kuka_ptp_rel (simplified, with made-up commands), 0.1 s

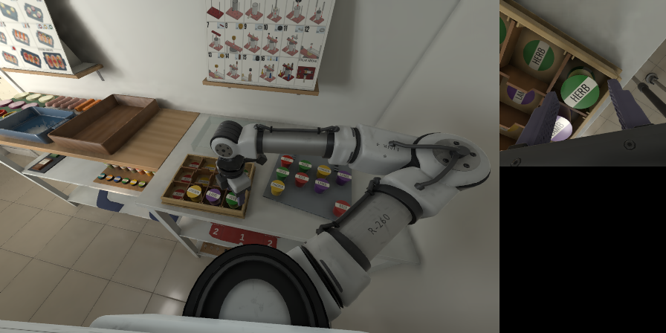R joints 60 105 -81 141 106 -84 134, 528 68 73, 0 0 -100, -79 -61 0, 58. Torso joints 606. Base. Camera 248 5 534, 65 4 -76, 6 -100 0

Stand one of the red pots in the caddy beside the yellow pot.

PTP_REL {A1 3.99, A2 -0.94, A3 0.96, A4 0.46, A5 0.15, A6 -1.18, A7 -3.32}
